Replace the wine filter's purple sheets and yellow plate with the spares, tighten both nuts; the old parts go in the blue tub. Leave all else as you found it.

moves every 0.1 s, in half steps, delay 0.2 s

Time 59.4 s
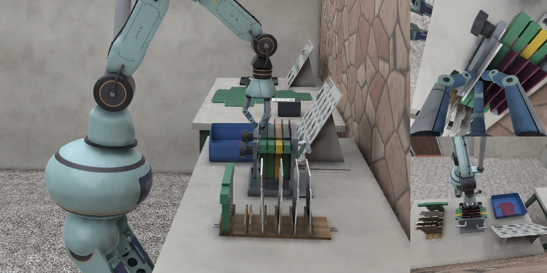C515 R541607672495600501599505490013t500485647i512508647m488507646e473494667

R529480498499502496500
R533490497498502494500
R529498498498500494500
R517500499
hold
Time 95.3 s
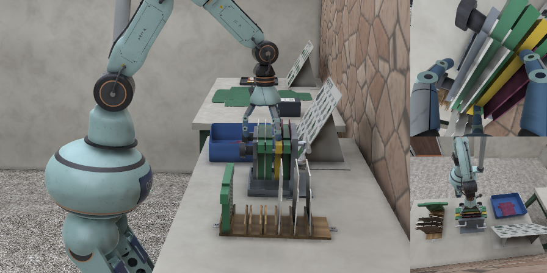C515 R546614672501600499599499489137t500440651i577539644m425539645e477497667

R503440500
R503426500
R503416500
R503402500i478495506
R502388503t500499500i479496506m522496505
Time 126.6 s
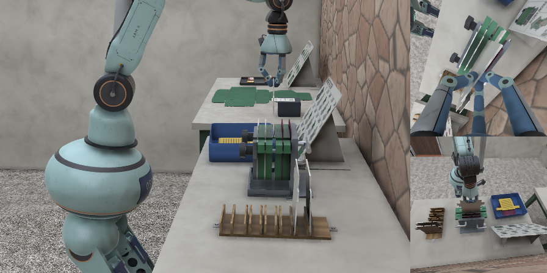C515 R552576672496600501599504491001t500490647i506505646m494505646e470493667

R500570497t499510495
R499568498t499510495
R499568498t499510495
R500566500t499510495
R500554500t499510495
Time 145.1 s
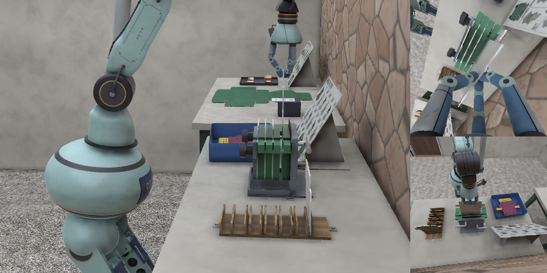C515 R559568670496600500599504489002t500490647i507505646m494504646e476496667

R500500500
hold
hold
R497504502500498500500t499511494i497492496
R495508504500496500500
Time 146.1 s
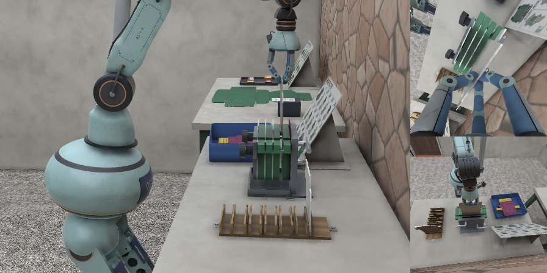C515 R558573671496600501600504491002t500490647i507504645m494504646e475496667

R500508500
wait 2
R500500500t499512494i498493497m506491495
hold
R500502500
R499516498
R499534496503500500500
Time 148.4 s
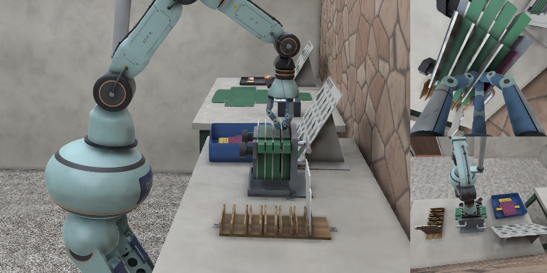C515 R558608670496600503600504491003t500489647i508506646m494506647e485502666

Rt500497500i502501500m496501500
Rt500498500i500499500
Rt500498500i499499500
hold
R498498501t500497501
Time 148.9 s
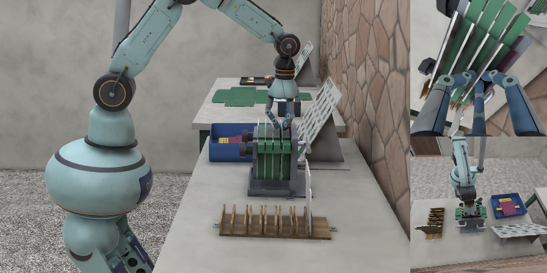C515 R558608670496600503600504491012t500486647i511508646m489508646e485502666

R498484501t500497501
R503472500t500496501i502501500m499501500
R517472499498502497500t500498500m499500500
R532480498496504495500t500500499i503501501
R534490498498504497500t500501499m499500500
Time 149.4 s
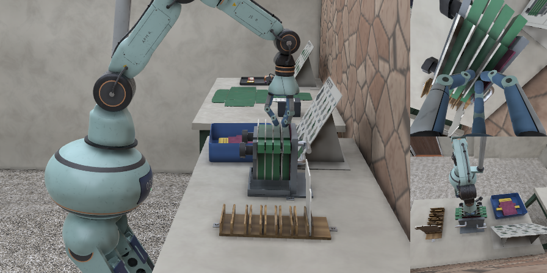C515 R558605670496600503600504491013t500483647i510507646m488508646e484501666

R529498498498502497500t500501500m499500500
R517500499
Ri501500500
hold
hold
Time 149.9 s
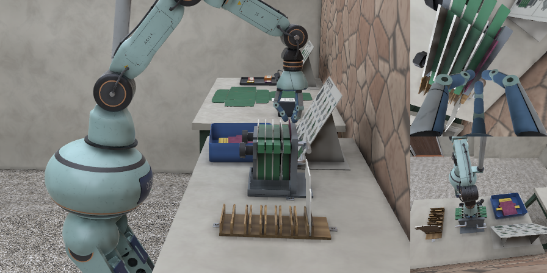C515 R566602669499600500599501489016t500483647i513508647m487508646e487504667

hold
R500512500
R501524502
R501528502
R500524500
R498514501
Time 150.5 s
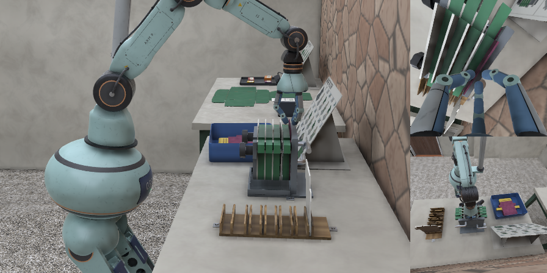C515 R566605670499600500599501489016t500484647i514508646m486508647e488504667

hold
R500500500
Rt500505500i496498500m504497500
hold
Rt500505500i496498500m504497500
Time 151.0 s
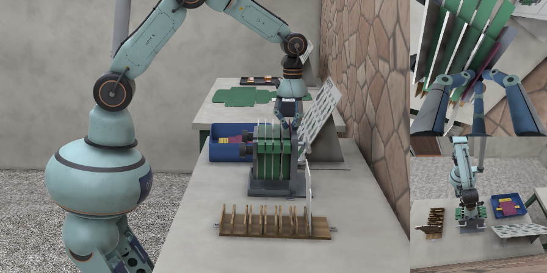C515 R566608670499600500599501489016t500484647i514508646m487508647e489505667

Rt500500499i496497500m505497500
Rt500500499i496497500
Ri495497500m505497500
Ri495497500m505497500
Rt500503498i496498497m504498497
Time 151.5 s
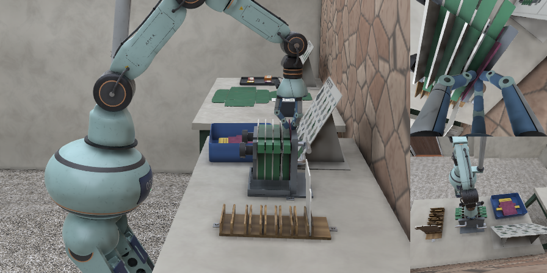C515 R566608670499600500599501489005t500486647i508504647m492505647e489505667

Rt500507497i493496494m508495494
Rt500509496i489494492m511494492
hold
R500500500
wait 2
R496500501
R491500502
R488500501
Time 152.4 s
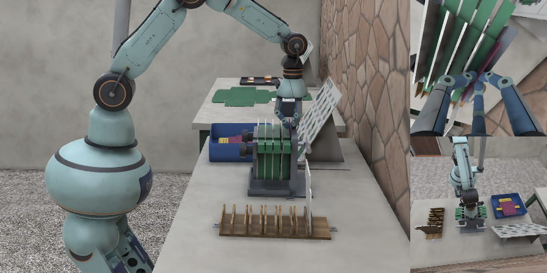C515 R565608670499600500599501489001t500488646i506504646m494504646e489505667

R490498500
hold
R497496500m510493493
R500478500
R503456500
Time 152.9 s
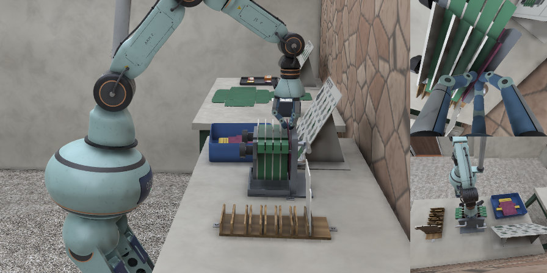C515 R564608670500600500599500489001t500489646i506504646m495504646e488504667

R502436503
R504420505
R502402506
R504386512
R503386530500500497500
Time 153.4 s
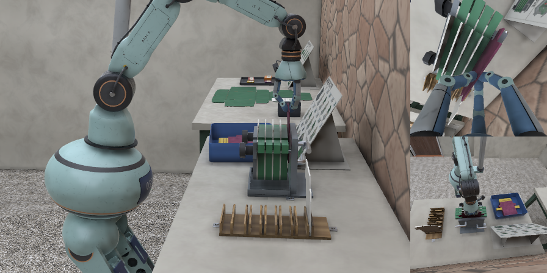C515 R564592671500600500599500489001t500488646i506504646m494504646e484501667

R505396555499502496500
R507434586498502494500
R510468614500500490500
R510490627500498490500
R506498628501500489500
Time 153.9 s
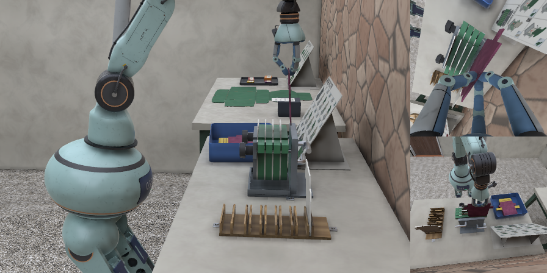C515 R566567689505600499599495488001t500488646i506504646m494504646e478498673

R495508623500500484500
R480518620500498480500
R456534613499496476500
R438546602499496470500
R426552591501496469500
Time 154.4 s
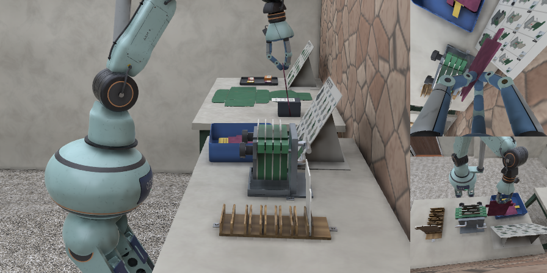C515 R563571723522598497597478490001t500488646i506504646m494504646e474497683

R421556587499496470500
R421560587498494468500
R421560587498494468500
R421560584499496470500
R426560581499496470500
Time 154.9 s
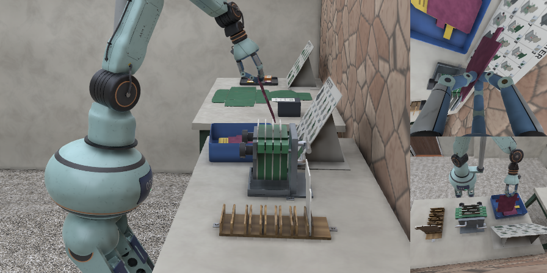C515 R545584745548588496588452495001t500488646i506504646m494504646e464493687

R439562568500496474500
R455566553500498477500t500508496
R472568535500500480500
R482570522501500482500
R487572515500500484500
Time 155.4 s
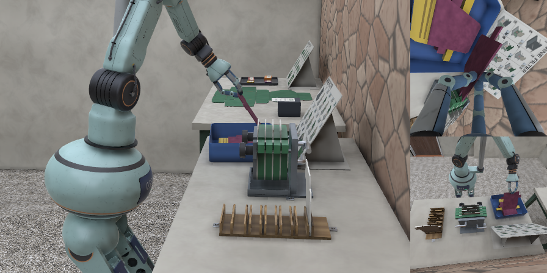C515 R529601764568573497573432498001t500489646i506504646m494504646e462497703

R491574515502500486500
R491576515500498484500
R490572513499498486500
R491558512499500488500
R495542507501500492500
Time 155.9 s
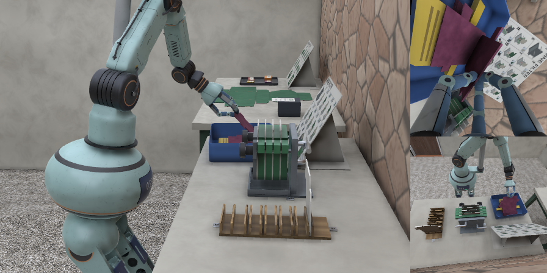C515 R526623769579561497561421498001t500489646i506504646m494504646e465512724

R497522502
hold
hold
Rt500506497i492495495m508495495
Rt500502499i497498498m503498498
Rt500499500i501501500m499501500
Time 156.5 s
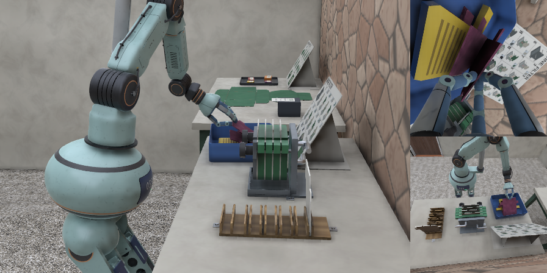C515 R526628770582558498558418498002t500488646i506504646m494504646e466517728

Rt500497500i503502500m497502500
Rt500496500i504502500m496502500
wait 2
Ri503502500m497502500
R497498500t500501500i503502500m496502500
R483488501
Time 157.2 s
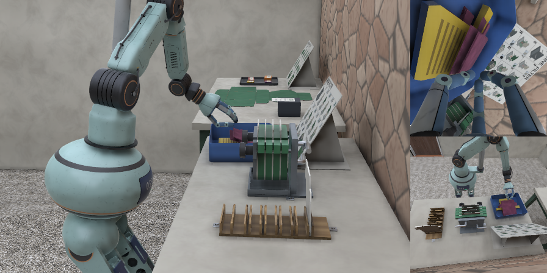C515 R526628770582558498558418498011t500484646i510506646m490506646e466517728

R468474497
R473462478499502506500
R491450456501504512500
R517442428502504519500
R540440405500504526500
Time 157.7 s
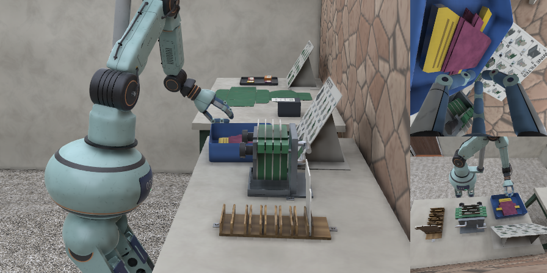C515 R521623768581559497559419498015t500484646i513508646m486508646e462512725

R550438395502506529500
R550436395502506529500
R550438395502506529500
R549442393502506529500t500494500i505502500m496502500
R546450387501504527500
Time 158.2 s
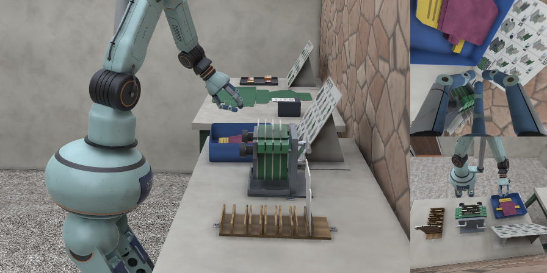C515 R530607743565576496576435494015t500485646i513508646m486508646e462494695

R541460381499502528500m496502500
R537472375499502528500
R531484371501502527500
R528490371501500527500
R527494372501500527500
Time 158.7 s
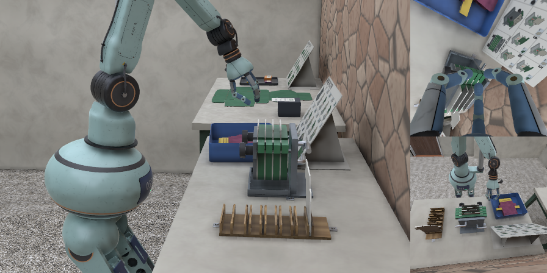C515 R540596711542591496590458490026t500479646i518510646m482510646e456488674

R526498371500500526500
R526502371499500521500
R526508371499500518500
R527512372500500516500
R527516372498500514500
